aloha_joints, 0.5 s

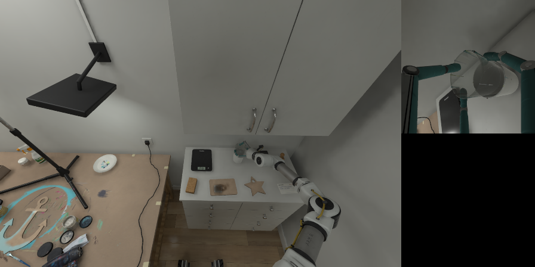R joints 88 53 -110 67 -70 13 -15, 836 -313 1015, 80 25 -55, -52 -16 -84, 62, tips 0 -23 196, 44 13 200, -42 13 200. Torso joints 420. Base. Head 0 45. Camera 67 -10 1948, 70 0 -71, 0 -100 -1
[1.537, 0.922, -1.915, 1.176, -1.225, 0.227, -0.257, 0.36, 0.000, -0.023, 0.196, 0.044, 0.013, 0.200, -0.042, 0.013, 0.200, 0.420, 0.000, 0.000, 0.000, 0.001, 0.786]

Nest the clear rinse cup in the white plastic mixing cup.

[1.503, 0.915, -1.904, 1.165, -1.221, 0.199, -0.277, 0.27, 0.000, -0.022, 0.197, 0.018, 0.010, 0.196, -0.016, 0.009, 0.196, 0.420, 0.000, 0.000, 0.000, 0.003, 0.786]
